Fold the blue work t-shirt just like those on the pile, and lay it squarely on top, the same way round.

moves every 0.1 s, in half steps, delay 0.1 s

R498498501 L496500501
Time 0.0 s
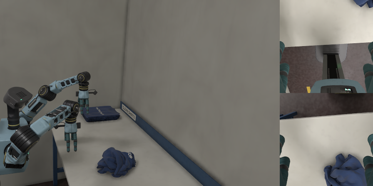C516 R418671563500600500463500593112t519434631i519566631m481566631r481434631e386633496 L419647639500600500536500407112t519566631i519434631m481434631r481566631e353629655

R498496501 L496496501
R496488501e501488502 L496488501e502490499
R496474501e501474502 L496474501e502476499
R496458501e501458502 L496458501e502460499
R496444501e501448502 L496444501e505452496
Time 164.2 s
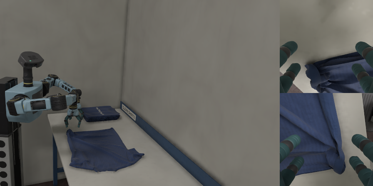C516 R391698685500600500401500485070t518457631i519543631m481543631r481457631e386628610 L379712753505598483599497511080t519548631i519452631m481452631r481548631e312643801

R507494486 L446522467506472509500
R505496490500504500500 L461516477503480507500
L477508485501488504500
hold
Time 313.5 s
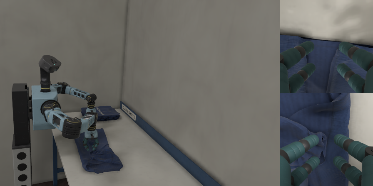C516 R436708622500600501404500471020t518482631i519518631m481518631r481482631e423640548 L414717748500600500593500537035t518526631i519474631m481474631r481525631e343653776

L575504386500504500500
L575504384499504498500
L575504384499504498500
L575504384499504498500
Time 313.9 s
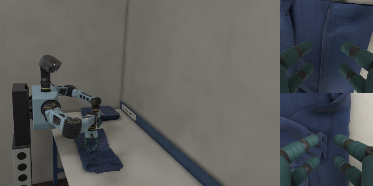C516 R436708622500600501404500471020t518482631i519518631m481518631r481482631e423640548 L426718731499600500594501535038t518527631i519473631m481473631r481527631e361657770

L575504386501504497500
L575506386501504497500
L575506386
L575504386499504496500
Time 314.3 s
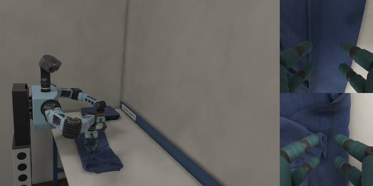C516 R436708622500600501404500472020t518482631i519518631m481518631r481482631e423640548 L438719712499600500595501533038t518527631i519473631m481473631r481527631e377659758

L575504386499504496500
L573506390
L564512400499504498500
L552520415
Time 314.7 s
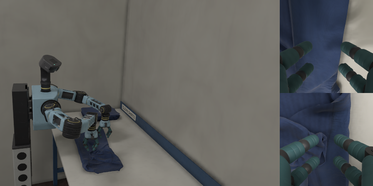C516 R436708622500600501404500472020t518482631i519518631m481518631r481482631e423640548 L451720694499600500595501531038t518527631i519473631m481473631r481527631e391660741

L544526427499504496500
L537528436
L525530456
L515530477501502497500
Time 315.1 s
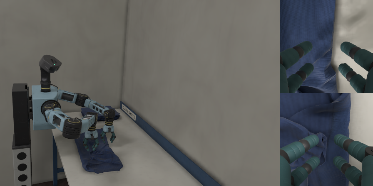C516 R436708622500600501404500472020t518482631i519518631m481518631r481482631e423640548 L459724681499600500596501529038t518527631i519473631m481473631r481527631e397661725

L506530493
L500528500
L498528501499500498500
L496526501
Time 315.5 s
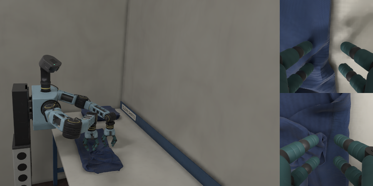C516 R436708622500600501404500472020t518482631i519518631m481518631r481482631e423640548 L461729678499600500596500528038t518527631i519473631m481473631r481527631e397662719

L496520501
hold
hold
hold
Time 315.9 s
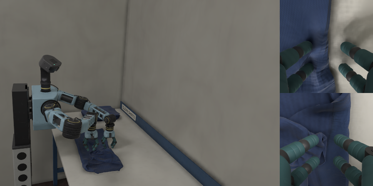C516 R436708622500600501404500472020t518482631i519518631m481518631r481482631e423640548 L461732678500600500596500528038t518527631i519473631m481473631r481527631e397664718

L499502503
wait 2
Lt500495500i500506499m500504500r500495500
hold
Lt500495500i500505500r500495500
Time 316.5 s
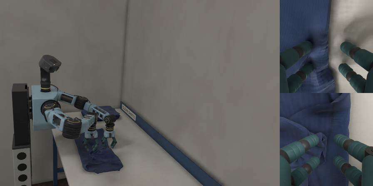C516 R436708622500600501404500472020t518482631i519518631m481518631r481482631e423640548 L461732678500600500596500528037t518526631i519473631m481473631r481526631e397664718

Lt500495500i500504500m500504500r500495500
Lt500495500i500504500m500504500r500495500
Lt500495500i500505500m500504500r500495500
Lt500495500i500505500m500504500r500495500
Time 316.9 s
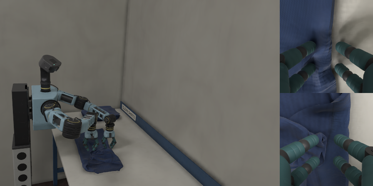C516 R436708622500600501404500472020t518482631i519518631m481518631r481482631e423640548 L461732678500600500596500528025t518519631i519478631m481476631r481520631e397664718

Lt500495500i500505500m500504500r500495500
Lt500495500i500505500r500495500
Lt500495500i500505500m500498501r500495500
Lt500495500i500505500r500495500
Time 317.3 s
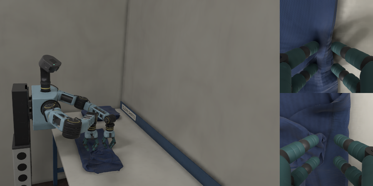C516 R436708622500600501404500472020t518482631i519518631m481518631r481482631e423640548 L461732678500600500596500528014t518513631i519483631m481480630r481514631e397664718

Lt500495500i500505500r500495500
Lt500495500i500506500r500495500
Lt500495500r500495500
Lt500494500i500507499r500495500
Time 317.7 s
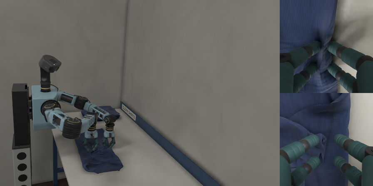C516 R436708622500600501404500472020t518482631i519518631m481518631r481482631e423640548 L461732678500600500596500528006t518508631i519486632m481479631r481509631e397664718

Lt500494499i500502499r500495500
Lt500493499r500495500
Lt500497498i500504498m500500501
Lt500491496i500515495m500510497r500490495
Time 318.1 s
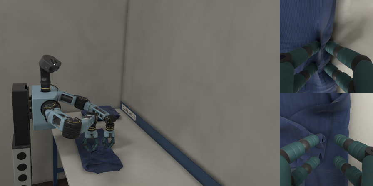C516 R436708622500600501404500472020t518482631i519518631m481518631r481482631e423640548 L461732678500600500596500528004t518504632i519485632m481478631r481504632e397664718

Lt500485492i500525489m500520493r500482489
Lt500481489i500531484m500526488r500477484
Lm500523490r500480486
hold
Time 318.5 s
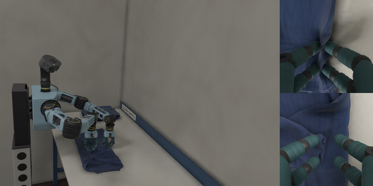C516 R436708622500600501404500472020t518482631i519518631m481518631r481482631e423640548 L461732678500600500596500528001t518504632i519486632m481483630r481500629e397664718

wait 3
L500500504
L500498506
L502496510
L503494512
L504494516500496500500
L505498517499494498500
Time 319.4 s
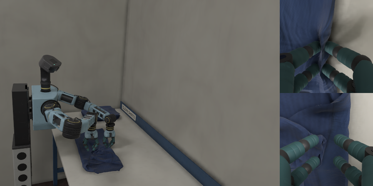C516 R436708622500600501404500472020t518482631i519518631m481518631r481482631e423640548 L462732679500600500596500528001t518504632i519487632m481483630r481500629e397663718

L505500519499490498500
L505502519499490498500
L505502519502490499500
L505500519502490499500
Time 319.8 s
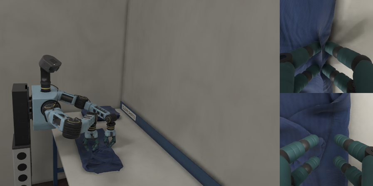C516 R436708622500600501404500472020t518482631i519518631m481518631r481482631e423640548 L463732681500600500595500532001t518504632i519487632m481483630r481500629e397663719

L503500514
hold
hold
hold
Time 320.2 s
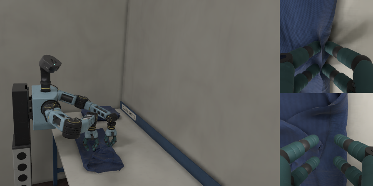C516 R436708622500600501404500472020t518482631i519518631m481518631r481482631e423640548 L464732684500600500593500536001t518504632i519487632m481483630r481500629e397663719

Li500529485r500480487
L499500503t500489493i500522490m500517494r500488492
Lt500502498i500508496m500507499r500504499
Lt500512499i500498499m500500501r500515501
Lt500513500i500495500m500498502r500516502
Lt500511500i500494500r500515501
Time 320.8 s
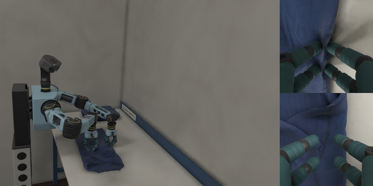C516 R436708622500600501404500472020t518482631i519518631m481518631r481482631e423640548 L464732684500600500593500536005t518509631i519488631m481486630r481506630e397663719

Lt500504500m500497501r500507500
L496498501i500498500r500502500
Lt500499500r500499500
hold
L499498503
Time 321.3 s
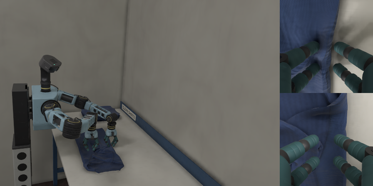C516 R436708622500600501404500472020t518482631i519518631m481518631r481482631e423640548 L464732684500600500593500536019t518518631i519483631m481482631r481518631e397663719

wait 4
Lm500501499
hold
L497498503
Lm500501500
hold
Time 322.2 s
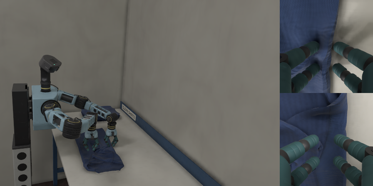C516 R436708622500600501404500472020t518482631i519518631m481518631r481482631e423640548 L464732684500600500593500536019t518517631i519483631m481483631r481517631e397663719

hold
L506498504
L513498506
L521498509
L521498511
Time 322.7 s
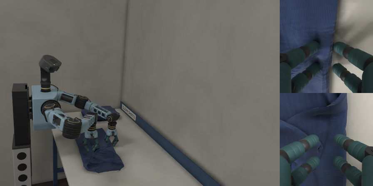C516 R436708622500600501404500472020t518482631i519518631m481518631r481482631e423640548 L465732685500600500593500536019t518517631i519483631m481483631r481517631e397663718

L523498510
L523498508
L521498509
L518496508i500501500
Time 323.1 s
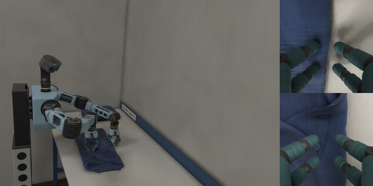C516 R436708622500600501404500472020t518482631i519518631m481518631r481482631e423640548 L470732686500600500593500536019t518517631i519482631m481483631r481517631e399661711

L511486506
L501474504
L497466503
L495464504
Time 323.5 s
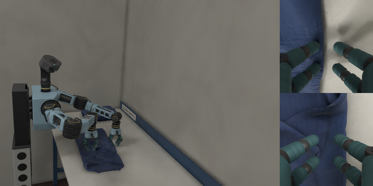C516 R436708622500600501404500472020t518482631i519518631m481518631r481482631e423640548 L472730687500600500593500536018t518517631i519483631m481483631r481517631e399659705

L494474502
hold
L494492500
hold
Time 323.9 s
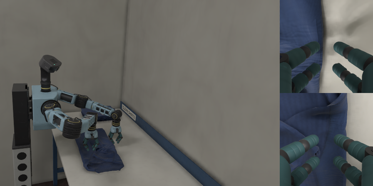C516 R436708622500600501404500472020t518482631i519518631m481518631r481482631e423640548 L472726687500600501593499536018t518517631i519483631m481483631r481517631e399658709

hold
hold
L484482491t500512500i500487500m500487500r500513500
L469466482t500513500
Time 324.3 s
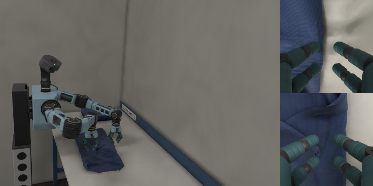C516 R436708622500600501404500472020t518482631i519518631m481518631r481482631e423640548 L472726687500600500593499536018t518517631i519483631m481483631r481517631e399658710

L457452474t500510500
L450448470
L443456464498502501500
L437466456498506501500i500499500
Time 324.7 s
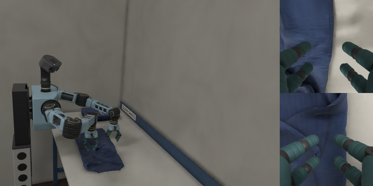C516 R436708622500600501404500472020t518482631i519518631m481518631r481482631e423640548 L467720684501600501593499536042t518530631i519471631m481471631r481530631e399657719

L433476451499508503500
L432482447499510503500
L430484448499510503500
L433484449499510503500
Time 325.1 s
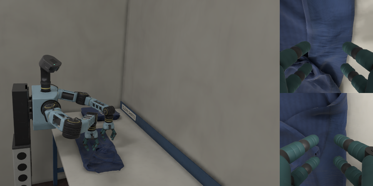C516 R436708622500600501404500472020t518482631i519518631m481518631r481482631e423640548 L458715676501600500594499533043t518530631i519470631m481470631r481530631e398657725

L449488464
L471494481499504503500
L487498494
hold
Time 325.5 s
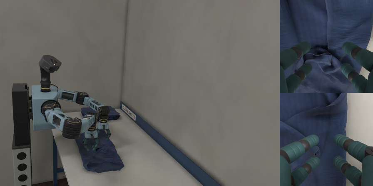C516 R436708622500600501404500472020t518482631i519518631m481518631r481482631e423640548 L450713670501600500596499529043t518530631i519470631m481470631r481530631e397657726

hold
hold
L504514494500496500500t500495500i500505500m500505500r500490500
L510530487500492500500
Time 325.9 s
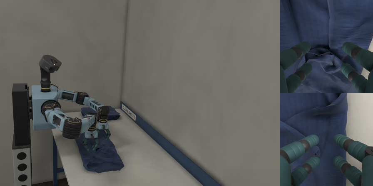C516 R436708622500600501404500472020t518482631i519518631m481518631r481482631e423640548 L449713669500600500596500529043t518530631i519470631m481470631r481530631e397657726

L515544483500488500500m500505500r500495500
L515548483500486500500t500495500i500505500m500505500r500496500
L510544487i500505500m500505500
L506536493t500498500i500502500m500502500r500499500
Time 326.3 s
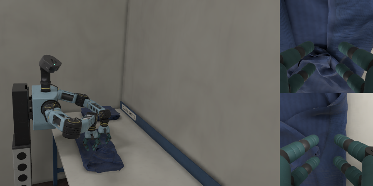C516 R436708622500600501404500472020t518482631i519518631m481518631r481482631e423640548 L452720667499600500594501535031t518523631i519476631m481476631r481522631e398659722

L501532497t500496499i500507498m500507498r500492498
L497530499t501500500i500501500m500501500r500499500
L496528501t500495499i500508498m500508498r500492498
L496526501t500501501i500498501m500499501r500502501
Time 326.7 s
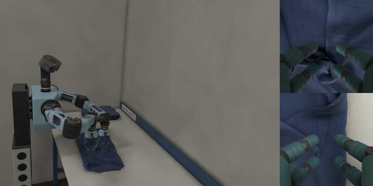C516 R436708622500600501404500472020t518482631i519518631m481518631r481482631e423640548 L452725666499600500593501536024t519520630i519481630m481481630r481518630e398662719

L498518501t500496499i500505499m500505499r500494499
Lt500501501i500497501m500497501r500504501
hold
Lr500505501
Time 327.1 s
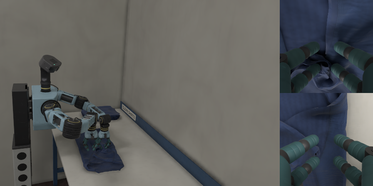C516 R436708622500600501404500472020t518482631i519518631m481518631r481482631e423640548 L453728666499600500593501536020t519519631i519482630m481483630r481516630e397663718

Lt500501500
hold
Lt500495500i500504500m500504500r500495500
Lr500495500
Lt500495500i500504500m500504500r500495500
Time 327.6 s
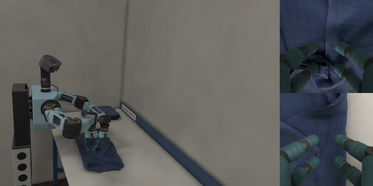C516 R436708622500600501404500472020t518482631i519518631m481518631r481482631e423640548 L453728666500600500593501536020t519518631i519482631m481482631r481518631e397663718

Lt500495500i500504500m500504500r500495500
Lt500495500i500504500m500504500r500495500
Lt500495500i500504500m500504500r500495500
Lt500495500i500504500m500504500r500495500
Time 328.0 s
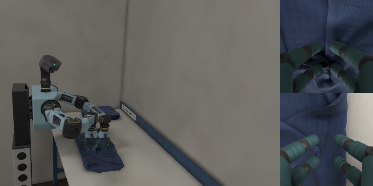C516 R436708622500600501404500472020t518482631i519518631m481518631r481482631e423640548 L453728666500600500593501536009t519511631i519486631m481487631r481512631e397663718

Lt500495500i500504500m500504500r500495500
Lt500495500i500504500m500504500r500495500
Lt500495500i500504500m500504500r500495500
Lt500495500i500504500m500505500r500494500
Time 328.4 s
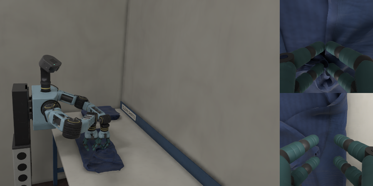C516 R436708622500600501404500472020t518482631i519518631m481518631r481482631e423640548 L453728666500600500593501536000t519505631i519491631m481490631r481507631e397663718

Lt500495499i500505500r500494499
Lt500496499i500506500m500507499r500493499
Li500507499m500508499
Li500508499m500503499r500496498
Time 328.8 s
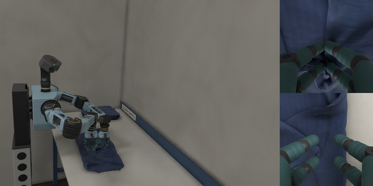C516 R436708622500600501404500472020t518482631i519518631m481518631r481482631e423640548 L453728666500600500593501536000t519504632i519491633m481490633r481506633e397663718

Lt500495498i500507497m500507497r500492496
Lt500489495i500515493m500516493r500483492
Lt500484491i500523487m500524487r500475486
Lt500480488i500529482m500530482r500469481
hold
Lt500481489
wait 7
L496498501499496498500
L488496503499484498500
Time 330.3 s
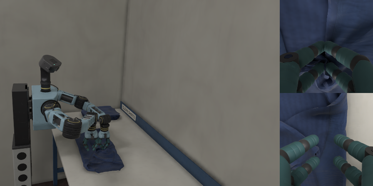C516 R436708622500600501404500472020t518482631i519518631m481518631r481482631e423640548 L453728666499600500593501536000t519503631i519493633m481491633r481506633e397663718

L480492504501472497500
L474488504502462499500
L471486503500456500500
L471486503500454500500
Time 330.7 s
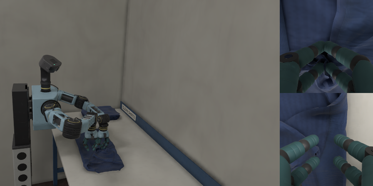C516 R436708622500600501404500472020t518482631i519518631m481518631r481482631e423640548 L451728666501600500588499547000t519503631i519493633m481491633r481506633e397663721

L473488502500454500500
L474492500500454500500
L474496495500454500500
L476500492500456500500
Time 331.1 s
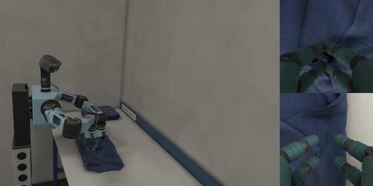C516 R436708622500600501404500472020t518482631i519518631m481518631r481482631e423640548 L447726667501600500573499568000t519503631i519493633m481491633r481506633e396664724

L476502492498456501500
L476504492498456501500
L477502492500456500500
L477502492500456500500
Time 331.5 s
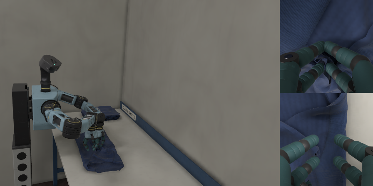C516 R436708622500600501404500472020t518482631i519518631m481518631r481482631e423640548 L443726665501600500554500584000t519503631i519493633m481491633r481506633e395666725

L477502490500458500500
L477504490500458500500
L480506488500458500500
L481508486500458500500
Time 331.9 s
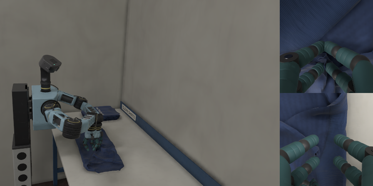C516 R436708622500600501404500472020t518482631i519518631m481518631r481482631e423640548 L440727664501600500533499594000t519503631i519493633m481491633r481506633e394667726

L483508485498458501500
L481508484498458501500
L481508486500460500500
L487506490500472500500
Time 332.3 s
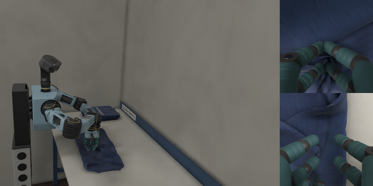C516 R436708622500600501404500472020t518482631i519518631m481518631r481482631e423640548 L437728661501600500510500600000t519503631i519493633m481491633r481506633e394670724

L491502495500484500500
hold
hold
hold
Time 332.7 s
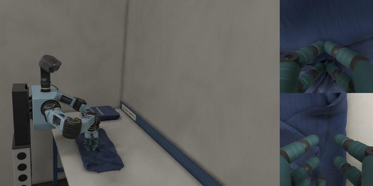C516 R436708622500600501404500472020t518482631i519518631m481518631r481482631e423640548 L436729660500600500497500600000t519503631i519493633m481491633r481506633e393671724

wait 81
L494502500
L492504501
L487506501
L487506501
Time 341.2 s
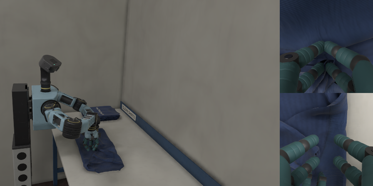C516 R436708622500600501404500472020t518482631i519518631m481518631r481482631e423640548 L435729660500600500497500600000t519503631i519493633m481491633r481505633e393671724

hold
hold
L496500501
L496500501
